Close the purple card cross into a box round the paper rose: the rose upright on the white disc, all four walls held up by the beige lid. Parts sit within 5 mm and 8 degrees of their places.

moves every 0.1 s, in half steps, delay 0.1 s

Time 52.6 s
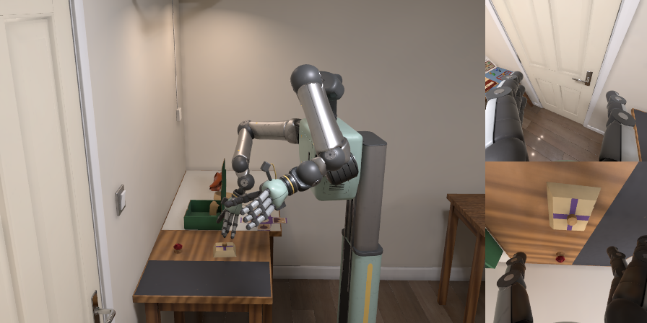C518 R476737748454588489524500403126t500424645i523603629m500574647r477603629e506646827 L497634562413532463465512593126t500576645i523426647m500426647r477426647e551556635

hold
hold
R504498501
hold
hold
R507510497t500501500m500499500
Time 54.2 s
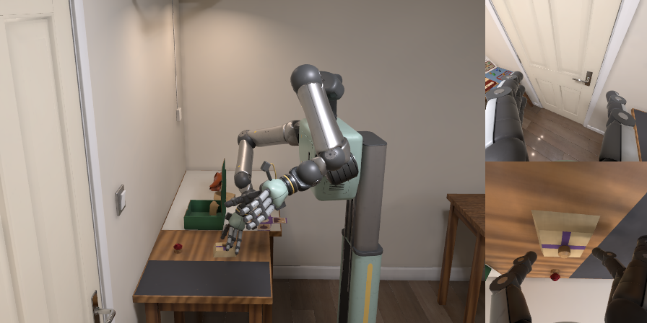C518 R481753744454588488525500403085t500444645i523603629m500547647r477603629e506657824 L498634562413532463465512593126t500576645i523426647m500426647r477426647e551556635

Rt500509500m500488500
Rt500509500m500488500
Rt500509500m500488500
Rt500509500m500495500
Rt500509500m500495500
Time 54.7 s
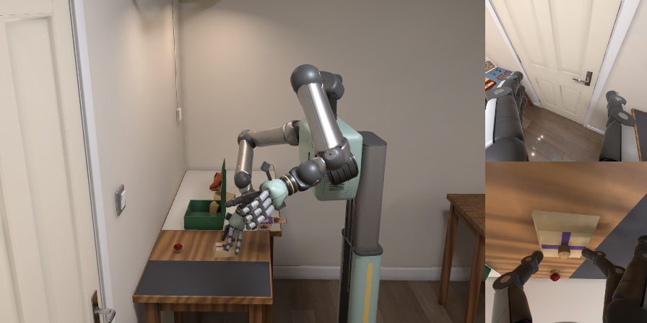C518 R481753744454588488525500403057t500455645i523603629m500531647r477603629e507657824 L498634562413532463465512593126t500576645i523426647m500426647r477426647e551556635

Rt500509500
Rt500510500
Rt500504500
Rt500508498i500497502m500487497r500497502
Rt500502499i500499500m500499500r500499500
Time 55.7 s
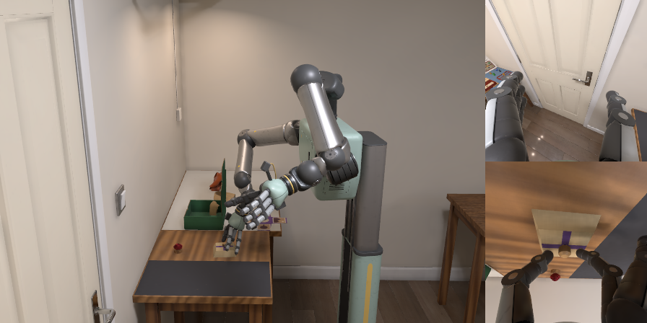C518 R480753745454588488525500403033t500471645i523603629m500522647r477603629e506656824 L497634562413532463465512593126t500576645i523426647m500426647r477426647e551556635

Rt500504501m500494500
Rt500504500m500495500
Rt500505500m500495500
Rt500505500m500495500
Rt500505500m500495500
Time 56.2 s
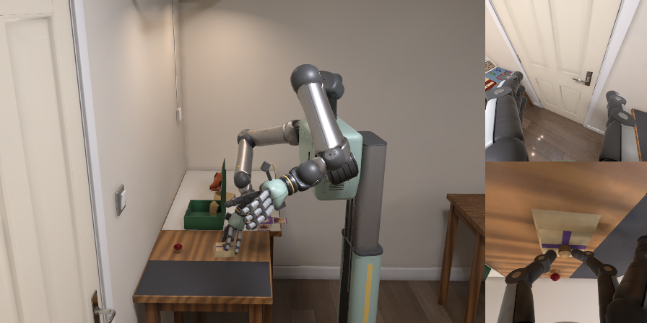C518 R480753745454588488525500403019t500477645i523603629m500514647r477603629e506656824 L498634562413532463465512593126t500576645i523426647m500426647r477426647e551556635

Rt500505500m500495500
Rt500501500m500497499
Rt500504498i500497503m500492496r500497503
Rt500507497i500494505m500488494r500494505
Ri500494505m500489495r500494505
Rt500508498i500494505m500489496r500494505
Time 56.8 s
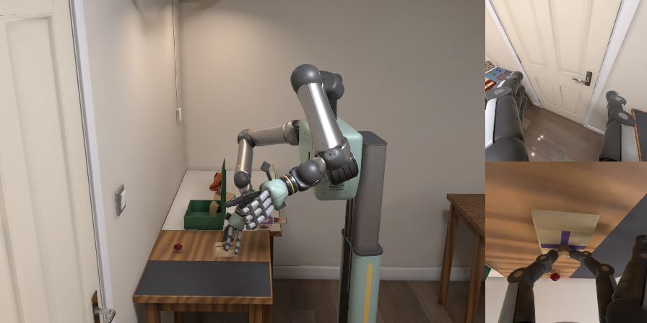C518 R480753745454588488525500403016t500479645i523598633m500512646r477598633e506656824 L497634562413532463465512593126t500576645i523426647m500426647r477426647e551556635

Ri500494505r500494505
Ri500494505r500493505
R502498500i500493505r500493505
R502492500i500494504r500493504
R500482500i500497502r500493504
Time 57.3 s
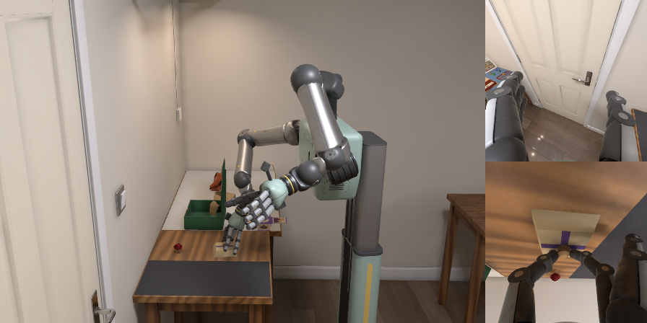C518 R480753744454588488525500403016t500479645i523590640m500512646r477589639e506656824 L497634562413532463465512593126t500576645i523426647m500426647r477426647e551556635

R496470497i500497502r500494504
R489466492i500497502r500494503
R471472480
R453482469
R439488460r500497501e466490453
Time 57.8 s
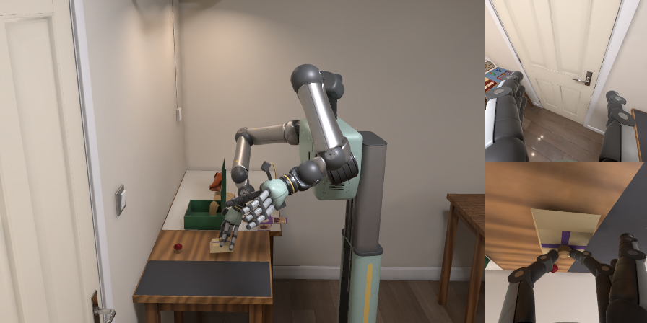C518 R472746739454588488525500403016t500479645i523586642m500512646r477581644e502653820 L498634562413532463465512593126t500576645i523426647m500426647r477426647e551556635

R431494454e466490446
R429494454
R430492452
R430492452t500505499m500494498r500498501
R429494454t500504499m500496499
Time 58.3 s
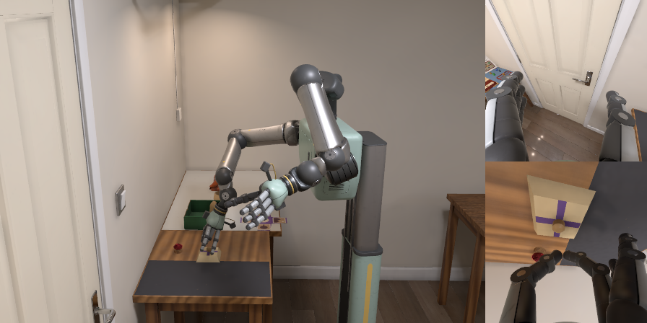C518 R453744727454588488525500403000t500485643i523586642m500502643r477579645e494652805 L497634562413532463465512593126t500576645i523426647m500426647r477426647e551556635

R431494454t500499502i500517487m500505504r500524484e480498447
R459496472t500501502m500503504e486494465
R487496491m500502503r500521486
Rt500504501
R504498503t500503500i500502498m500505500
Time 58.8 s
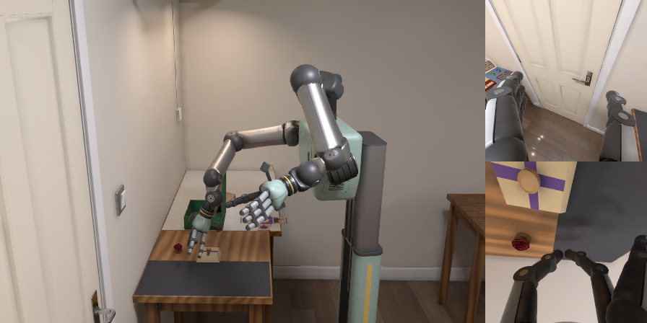C518 R444744721454588488525500403000t500487645i523602629m500505646r477603629e491651797 L498634562413532463465512593126t500576645i523426647m500426647r477426647e551556635

R507498505t500498500m500509500
R513498509t500494500m500512500
R525498517500500502500t500490500m500512500
R538498526t500488500m500512500
R547498531500500502500t500487500m500512500
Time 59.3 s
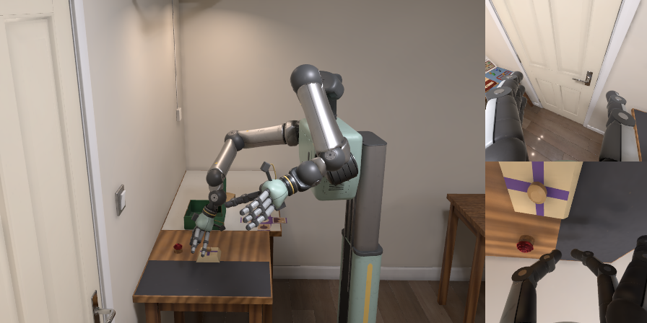C518 R450744725453588488525500403024t500479645i523603629m500520646r477603629e493651802 L497634562413532463465512593126t500576645i523426647m500426647r477426647e551556635

R549496532499500504500m500510500
R549496532499500504500m500506500
R545498529
R536498523500500502500e510496524
R524498515
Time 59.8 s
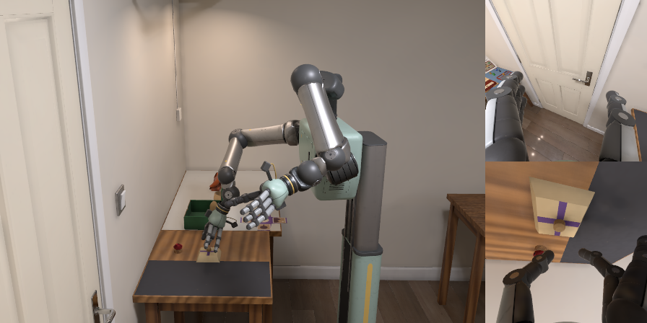C518 R461743731451586487525500403039t500471645i523603629m500528646r477603629e497652811 L498634562413532463465512593126t500576645i523426647m500426647r477426647e551556635

R513498509
hold
hold
R506506503
R509516506
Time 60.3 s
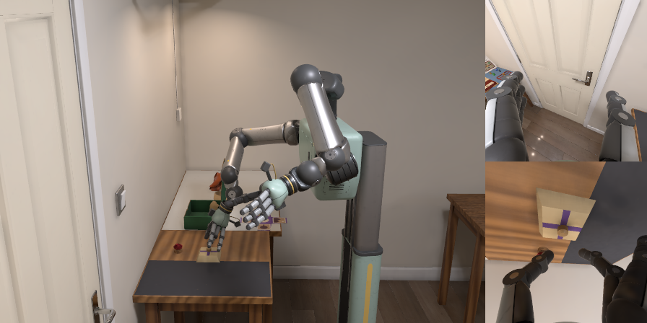C518 R463744733451586488525500403039t500471645i523603629m500528646r477603629e497652812 L497634562413532463465512593126t500576645i523426647m500426647r477426647e551556635

R511526508
R509532506
R507532505
R506528503
R502518502
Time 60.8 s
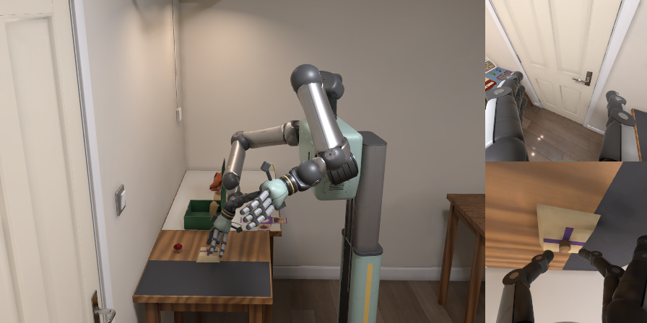C518 R464753734451586488525500403039t500471645i523603629m500528646r477603629e499656813 L498634562413532463465512593126t500576645i523426647m500426647r477426647e551556635

R502512500
hold
hold
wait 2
R500498500t500502500m500499500
R496498499t500506500m500495500
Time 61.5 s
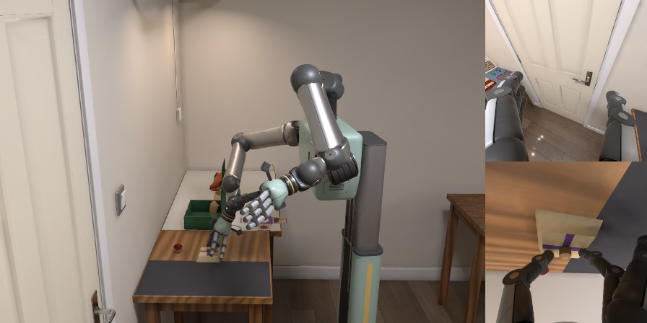C518 R464754734451586488525500403039t500471645i523603629m500528646r477603629e499657813 L498634562413532463465512593126t500576645i523426647m500426647r477426647e551556635

hold
Rt500506500m500495500
R502498500t500506500m500495500
Rt500506500m500496500
Rt500506500m500495500
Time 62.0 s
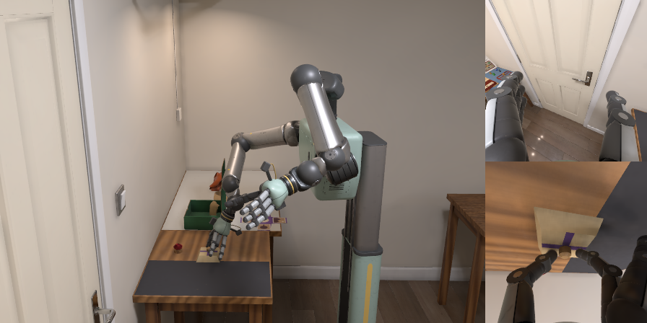C518 R463754733451586488525500403024t500479645i523603629m500521646r477603629e499657812 L498634562413532463465512593126t500576645i523426647m500426647r477426647e551556635

Rt500506500m500495500
Rt500506500
Rt500502499m500499499
Rt500505498i500498502m500493497r500499501
Rt500508496i500494505m500486494r500495504
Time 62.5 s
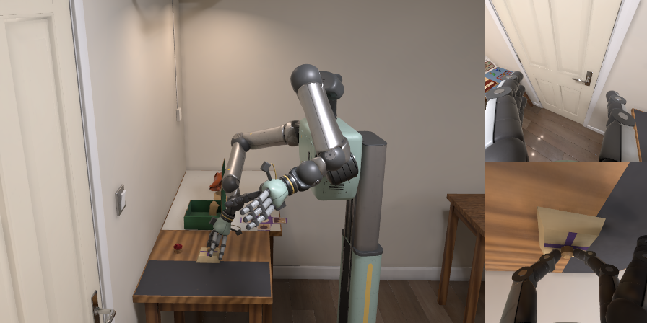C518 R463754733451586488525500403018t500483645i523603629m500519646r477603629e499657812 L498634562413532463465512593126t500576645i523426647m500426647r477426647e551556635

Rt500510496m500483494r500492506
Ri500494505
Ri500494505r500494505
Ri500494505r500493504
Ri500493505r500493504
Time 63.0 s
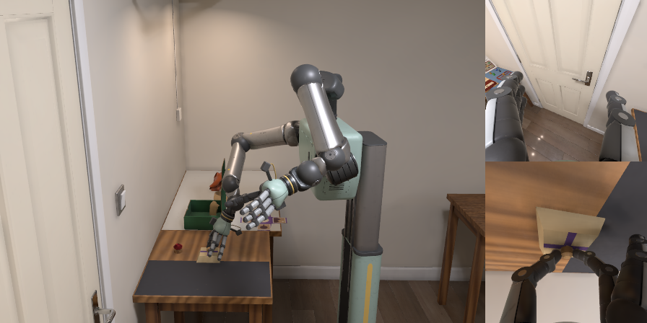C518 R463754733451586488525500403016t500484645i523594636m500517646r477593637e499657812 L498634562413532463465512593126t500576645i523426647m500426647r477426647e551556635

R502490500r500493504
R502482500r500493504
R496472499i500497502r500493504e494484499
R489466494i500496502r500493504e489478494
R473470481r500494503e483482480
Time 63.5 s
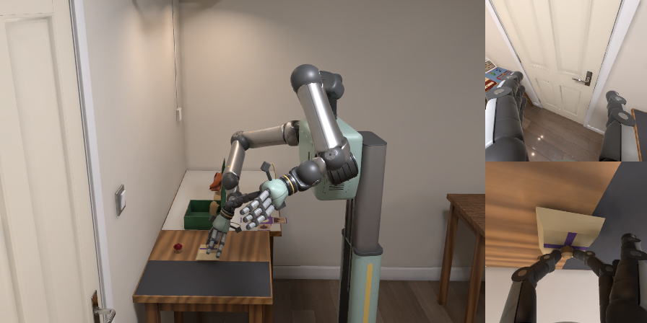C518 R462748733451586487525500403016t500484645i523587641m500517646r477582643e498654812 L498634562413532463465512593126t500576645i523426647m500426647r477426647e551556635

R455480469
R441486460i500497502r500497501
R433490457i500496502
R431492456
R431492454e480496445
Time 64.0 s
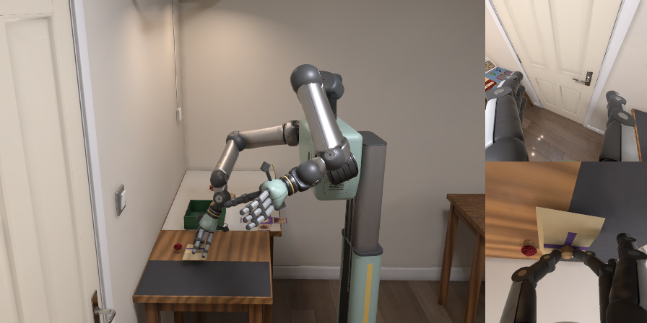C518 R445745722451586488525500403016t500484645i523582644m500517646r477577645e492653800 L497634562413532463465512593126t500576645i523426647m500426647r477426647e551556635

R433492457e482496444
R435494457i500498501e485498442
R439502460e489504441
R446512465e493510442
R464524477e498516457
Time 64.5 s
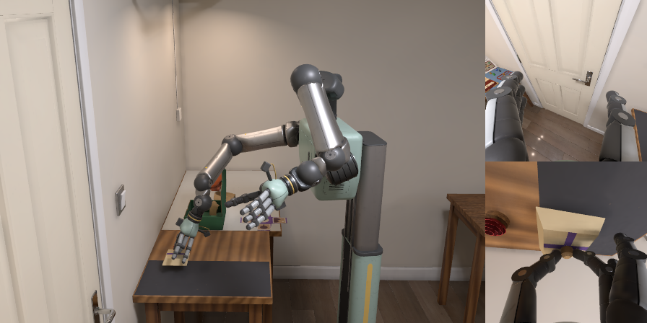C518 R426747709451586488525500403016t500484645i523579645m500517646r477577645e489653784 L497634562413532463465512593126t500576645i523426647m500426647r477426647e551556635

R482532488e501518472
R494530499
R502524502
R504516503
R504508503
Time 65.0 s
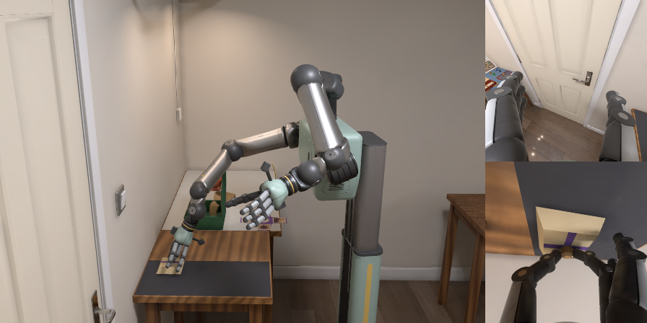C518 R425754709451586488525500403016t500484645i523579645m500517646r477577645e489657779 L498634562413532463465512593126t500576645i523426647m500426647r477426647e551556635

hold
hold
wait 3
R501498504
hold
hold
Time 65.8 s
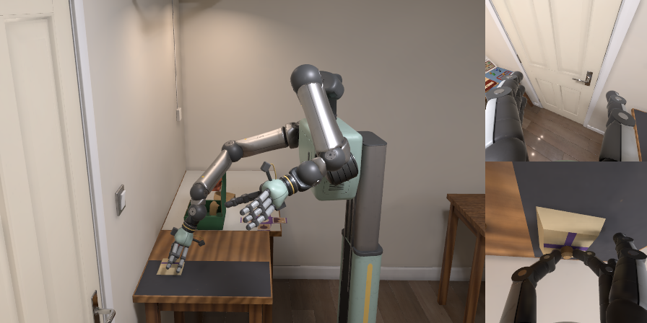C518 R425754709451586488525500403018t500482645i523579645m500518646r477577645e489658780 L498634562413532463465512593126t500576645i523426647m500426647r477426647e551556635

hold
Rt500505498m500492497
Rt500499500m500499500
Rm500501500
hold
Rt500499500m500501500
Rt500498500i500502499m500501500r500502499
Rt500494500i500503499m500505500r500503499
Rt500490500i500513493m500509500r500514493
Rt500488500i500513492m500511500r500517491
Rt500488500i500511493m500511500r500516490
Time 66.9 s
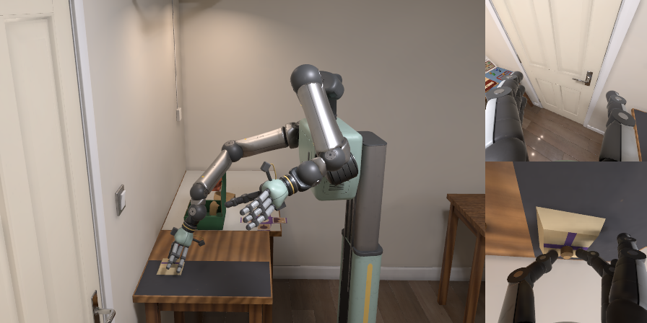C518 R425754709451586488525500403038t500472645i523591639m500528646r477592638e489658780 L498634562413532463465512593126t500576645i523426647m500426647r477426647e551556635

Rt500491500i500511491m500507500r500511492
Ri500511491m500503500
Rm500501500
Ri500507494r500504497
Ri500504496r500504496
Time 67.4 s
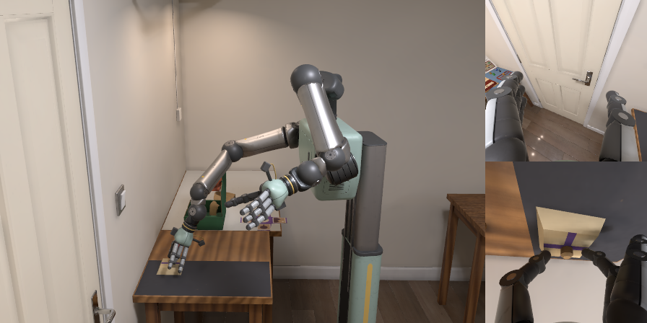C518 R425754709451586488525500403049t500466645i523600632m500533646r477599633e489658780 L498634562413532463465512593126t500576645i523426647m500426647r477426647e551556635

Ri500503497
R502496502
R502494502
R502484502r500501499
R502470502
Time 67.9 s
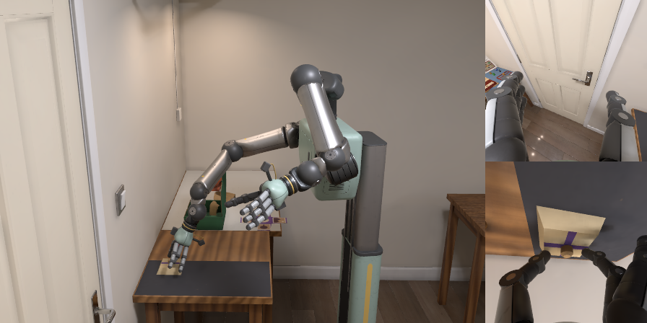C518 R424751709451586488525500403049t500466645i523603629m500533646r477602629e489657780 L497634562413532463465512593126t500576645i523426647m500426647r477426647e551556635

R502454502
R502438502
R502436500
R502446502
R502464502
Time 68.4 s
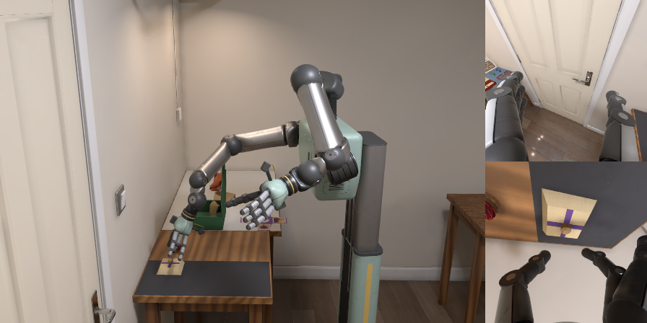C518 R424738709451586487525500403049t500466645i523603629m500533646r477602629e488650783 L498634562413532463465512593126t500576645i523426647m500426647r477426647e551556635

R502484502
hold
hold
hold
Lt500494503i500503502m500503502r500503502
Lt500466510i500519507m500519507r500519507
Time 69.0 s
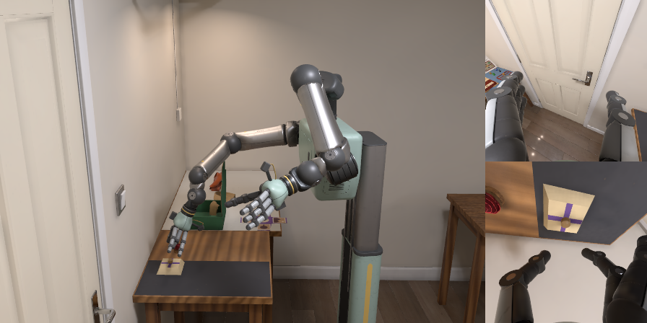C518 R424736709451586488525500403049t500466645i523603629m500533646r477602629e488649783 L498634562413532463465512593126t500573646i523427647m500427647r477427647e551556635

Lt500432508i500541510m500541510r500541510
Lt500406492i500553508m500553508r500553508
Lt500412479i500549503m500549503r500549503
Li500531500m500531500r500531500
hold
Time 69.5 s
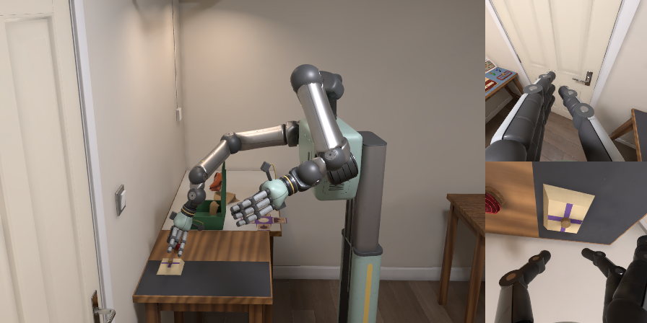C518 R424736709451586488525500403049t500466645i523603629m500533646r477602629e488649783 L497634562413532463465512593000t500484646i523483657m500473658r477483657e551556635

Lt500485491i500505499m500514498r500505499
Lt500492494i500507492m500526490r500507492
Lt500505497i500507476m500523474r500507476
Lt500514498i500502459m500520457r500502459
Lt500515499i500491460m500511456r500491460
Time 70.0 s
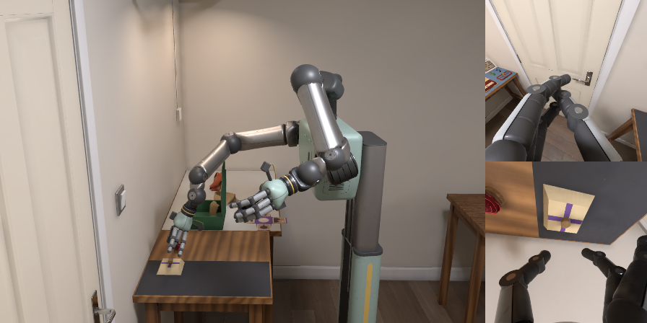C518 R424736709451586488525500403049t500466645i523603629m500533646r477602629e488649783 L498634562413532463465512593000t500484641i523500634m500474646r477500634e551556635

Lt500515502i500490477m500512464r500490477
Lt500505499m500505483
Lt500506500i500496497m500499497r500496497
Lt500505501i500498497m500500497r500498497
L502496500t500504502m500501496
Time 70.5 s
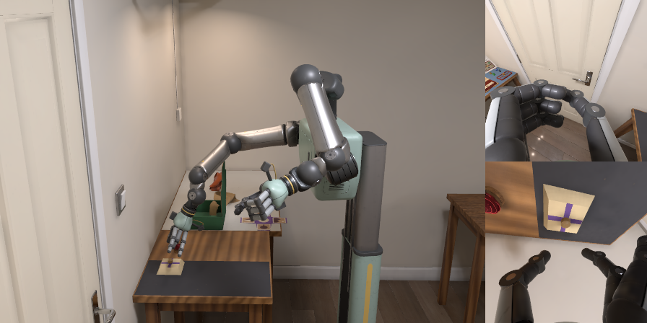C518 R424736709451586488525500403049t500466645i523603629m500533646r477602629e488649783 L497634562413532463465512593000t500500643i523489609m500487611r477489609e551556635

L504492491498498500500
L507486473496496501500t500500501m500501499
L511478451494494501500e489508484
L517470432490492500500m500501500e484512479
L520460416487492502500t500499501m500501499e483516474
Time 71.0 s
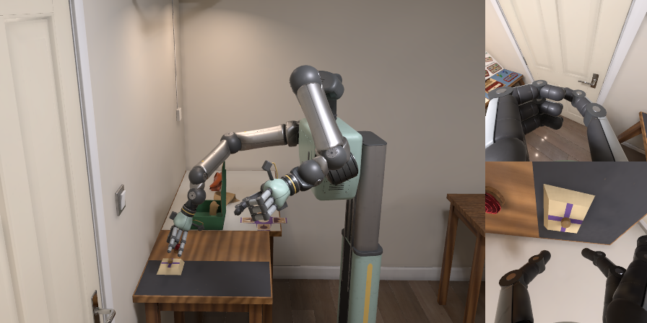C518 R424736709451586488525500403049t500466645i523603629m500533646r477602629e488649783 L500629548415530457460517590000t500501645i523489608m500488609r477489608e550557632

L524450405485490501500e483520472
Re498494498 L528442399484488501500e481522470
L530432396480490500500t500499500m500501500e480524466
L530426396478490498500e481526462
L529424402478492496500e481528464
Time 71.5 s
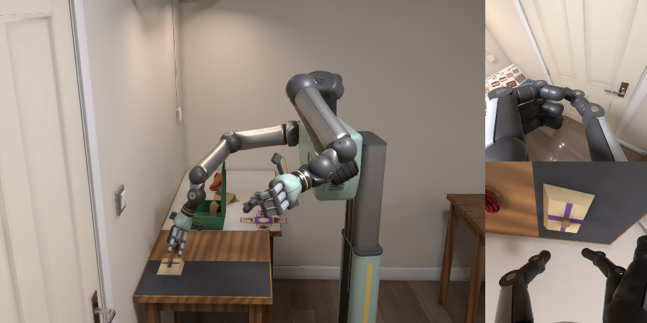C518 R424736709451586488525500403049t500466645i523603629m500533646r477602629e487648783 L506613522419523446454530583000t500500645i523489608m500489608r477489608e546563622

L523422411478494496500e481530462
L517422422479496494500e483530464
L511424433479498492500e484530464
L502434445482500490500e486532467
L496444456484502489500e485532473
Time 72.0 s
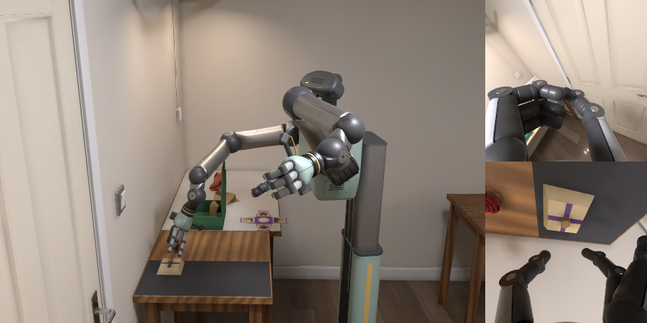C518 R424736709451586488525500403049t500466645i523603629m500533646r477602629e487648783 L509593500421519441456549575000t500500645i523489608m500489608r477489608e543571611

L490452468484502489500e489528473
L487462475488504489500e490526478
L485470483492504490500e494522478
L488478489493504493500e494518487
L491486494493502495500e492516488
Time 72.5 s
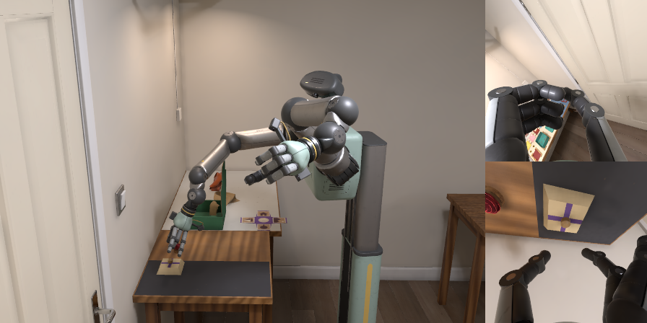C518 R424736709451586488525500403049t500466645i523603629m500533646r477602629e487648783 L504584493421521442464560571000t500500645i523489608m500489608r477489608e542577604

L494492499e493512493
L498494502498500498500e494506497
hold
hold
hold
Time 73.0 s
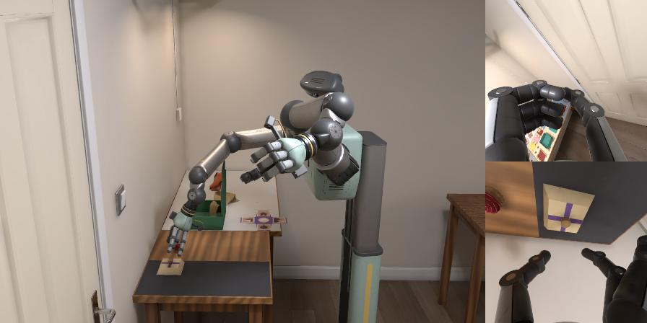C518 R424736709451586488525500403049t500466645i523603629m500533646r477602629e487648783 L503584492421522442466562570000t500500645i523489608m500489608r477489608e542578604

hold
hold
hold
L505494507
L504494509
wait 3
